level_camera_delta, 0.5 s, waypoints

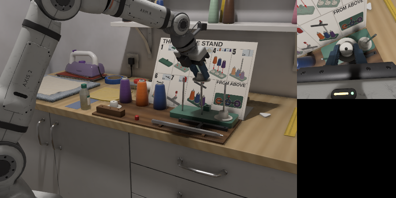R 183 239 1016, 45 81 36, 63 0 -78, 34. Camera 421, 0 31 95, 100 1 0

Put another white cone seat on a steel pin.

R508573501500500500467
